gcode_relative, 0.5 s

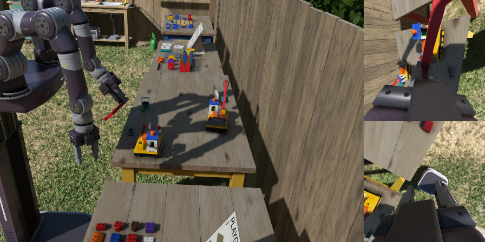R 344 -290 981, 0 1 -100, -75 -67 0, 56. L 417 99 1042, 64 -15 -75, -72 24 -66, 17. Base. Camera 680 -1305 1677, 1 89 -46, 100 1 4

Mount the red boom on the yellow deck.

T1 G91 G1 X-0.3 Y0.2 Z0.2 A0.0 B0.0 C0.0 S55.5
T2 G91 G1 X42.9 Y-56.8 Z-15.3 A-28.0 B-13.3 C20.3 S0.0
